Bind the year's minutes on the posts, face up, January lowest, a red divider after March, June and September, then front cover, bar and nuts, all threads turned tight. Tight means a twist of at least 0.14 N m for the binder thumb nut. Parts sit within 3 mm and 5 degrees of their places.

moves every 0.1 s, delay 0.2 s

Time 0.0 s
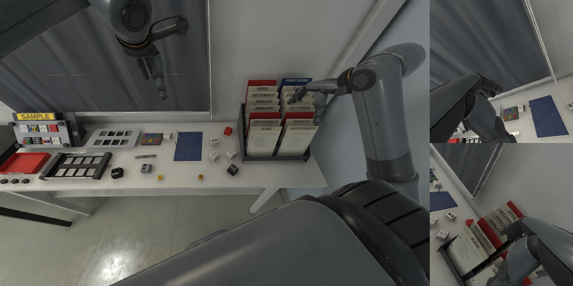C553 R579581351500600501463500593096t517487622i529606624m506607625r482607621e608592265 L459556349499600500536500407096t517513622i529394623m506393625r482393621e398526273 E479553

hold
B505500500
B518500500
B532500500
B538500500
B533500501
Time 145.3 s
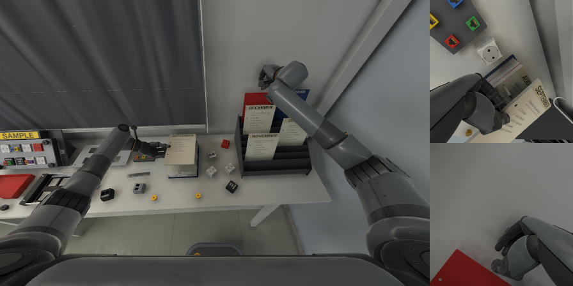C551 R555583410498588547496453588016t517531624i525563625m506562625r486563621e598579289 L438649366600496508497400495000t517463623i524446625m506447624r487450621e403596275 E500550

R500500500
hold
hold
hold
R500502500 L501501499501500500500
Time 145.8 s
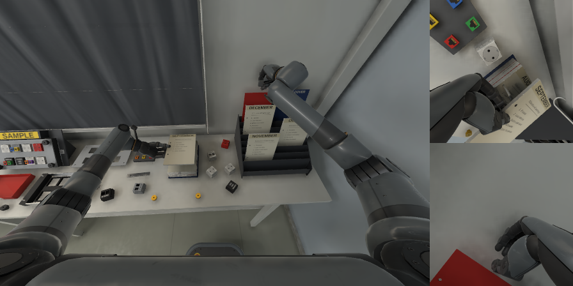C551 R555583410498588547496453588016t517531624i525563625m506562625r486563621e598579289 L438649366600496508497400495000t517463623i524446625m506447624r487450621e403596275 E500550

R500504500 L501503499503500500500
R500505501 L501504499504500499500m500504498
R501505501 L501504500504500499500
R501505501 L501505500503500499500
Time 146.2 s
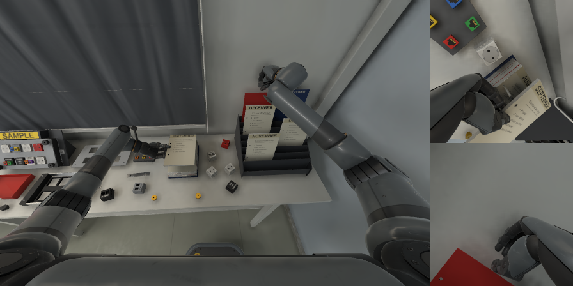C551 R555584410497588547496453588016t517531624i525563625m506562625r486563621e598579289 L438650366600496508497400493000t517463623i524446625m506447624r487450621e403596274 E500550

R500505500 L500505500502500500500
R500505500 L500505500501500500500
R500505501 L500505499
R500505501 L501504499500500501500
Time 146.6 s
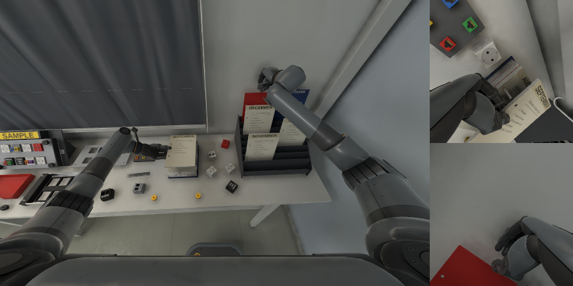C551 R555586410498588547496453588016t517531624i525563625m506562625r486563621e597580289 L439653366600495508496401489000t517463623i524446625m506447624r487450621e404597274 E500550

R500505500 L501504500500500502500
R501505500 L500504500500500502500
R501505501 L500503500500500502500
hold
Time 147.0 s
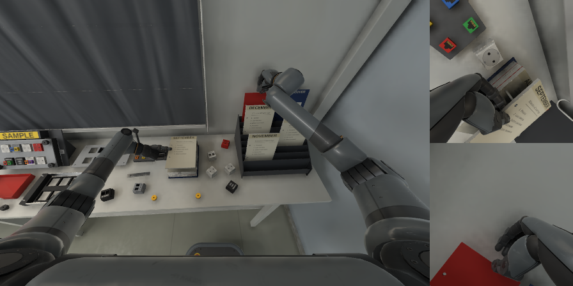C551 R555589411498588547496453588016t517531624i525563625m506562625r486563621e597581288 L439655366600497507498401488000t517463623i524446625m506447624r487450621e405598274 E500550

hold
hold
R500504498500499499500 L500499500500500502500
R500510498 L500499500500500505500t503475489i499514494m500503499r500504498
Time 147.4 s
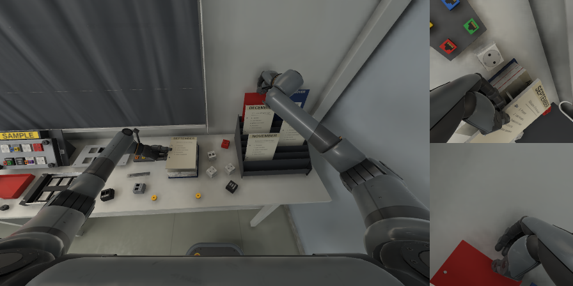C551 R555590411498588547496453588016t517531624i525563625m506562625r486563621e597582288 L439656366600499507500401488000t517463623i524446625m506447624r487450621e405598274 E500550

R500514498501500499500 L500499499500500505500t501491497i500505498m500501499r500501499
R500514497500500500500 L500499499499500504500t500501500i500499500m500499500r500499500
R500511496496500500500 L501498500497500508500t500501500i500499500m500499500r500499500
R500507497492500500500t500503500i500497500m500496500r500497500 L501497500495500513500t500501500i500498500m500498500r500498500
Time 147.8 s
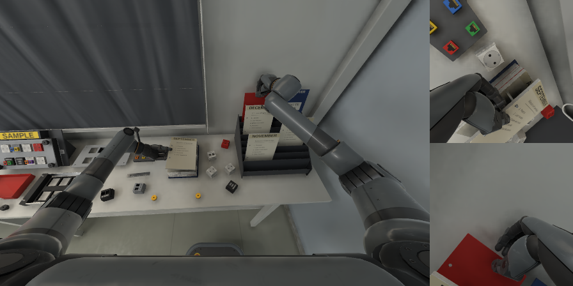C551 R555594410498588547495453588016t517531624i525563625m506562625r486563621e597583287 L439656366600505507506401489001t517464623i524446625m506447624r487450621e403597273 E500550

R501502498489500499500t500505500i499495500m500494500r500495500 L501497500493500518500t500501500i500498500m500497500r500497500
R501501498487500499500t500505500i499494500m500494500r500495500 L501497500492500521500t500505500i501493500m500493500r500496499
R500499498488500499500t500505500i499494500m500494500r500495500 L501498500493500522500r499490500e492487506
R499499498491500500500t500505500i499494500m500494500r500495500 L500500500495500523500t500502500m500495501r499489500
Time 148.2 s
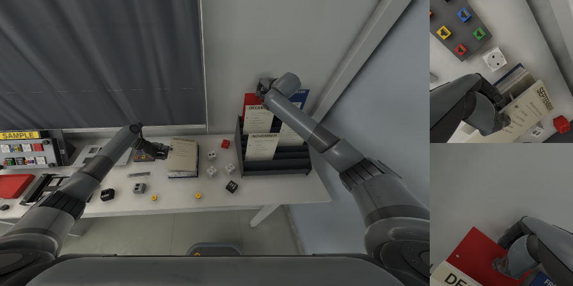C551 R556597409499593536494464593008t517534624i525559625m506558625r486559621e596581289 L439655366596527506528404497006t517466624i524443625m506444624r487446621e400595273 E500550

R500499499495500500500t500505500i499495500r500494500 L497502500497500523500r499491500
Rt501506498i500496498m500498498r501493500 L496503500499500520500r500497500
Rt502519492i499490495m500495496r500497499 L494506499500500513500r500501500
R500499500t504530485i499484492m500492495r500494497 L492507499500500507500r500503500
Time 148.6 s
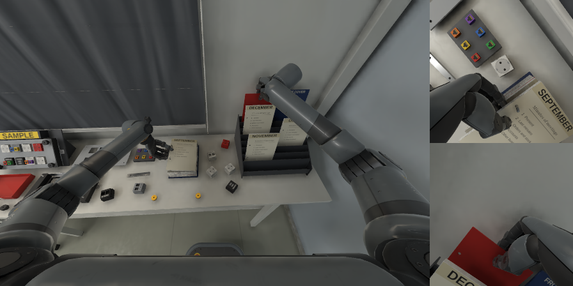C551 R556597408499597525494475597000t517537624i524554626m506553626r487554622e595577292 L437657366581558504558418503016t517469624i525437625m506437625r486434621e398590275 E500550

R499495500t504532484i499483492r501493497 L493504500
R499488500500500500500i499482491m500490495r500494497 L494499500
R499478500499500500500t505530485 L493493499
R499469500e501483508 L493489499t500502500i500498500m500498500r500498500
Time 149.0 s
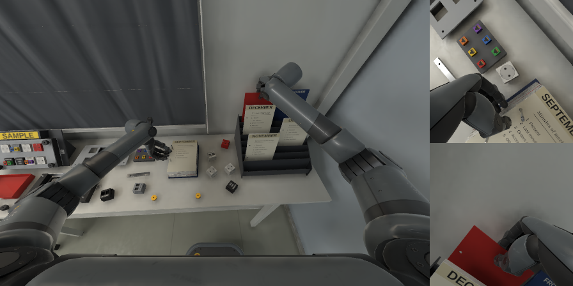C551 R555596408500597524494476597000t516540623i524553624m506553624r487552622e595577292 L434659366576565503565424503016t517469624i525437625m506437625r486437621e398590276 E500550

R499459500499500500500 L495489500500500497500
R500453499497500500500 L498488500500500493500i500499500
R500448500496500500500 L497483499500500488500
R499446500496500500500 L496476499501501483500
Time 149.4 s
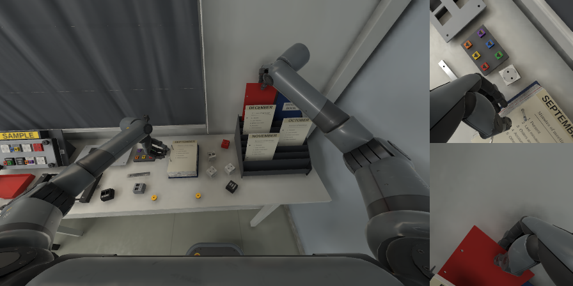C551 R555581408500598522494478597000t517540623i524553624m506552624r487551621e595570296 L432655366578563504563422503019t517471624i525435625m506436625r486435621e396588275 E500550

R498445500496500500500m500492496r500498499 L497470499502501478500
R497446499496500500500 L500467499503503477500
R495455496495500500500 L505469499506506480500
R491467492494500501500 L512472499510508484500
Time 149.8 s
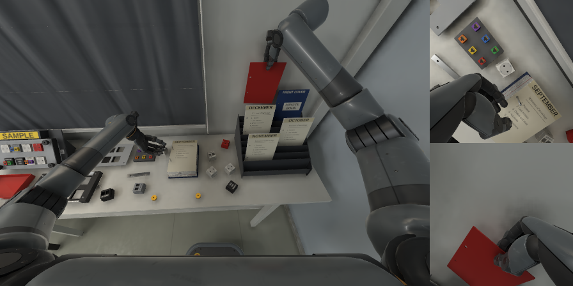C551 R555558408499599516494484599000t517540623i524553624m506551624r487550620e591558302 L432643365592540504540408501019t517471624i525436625m506435625r486435621e394588273 E500550

R482485485493500503500 L520476498514510489500
R474500479492499504500 L525478497517512493500
R469513474491499505500e500508499 L528478496520512495500
R465521471490500506500e500511500 L530477496521511496500
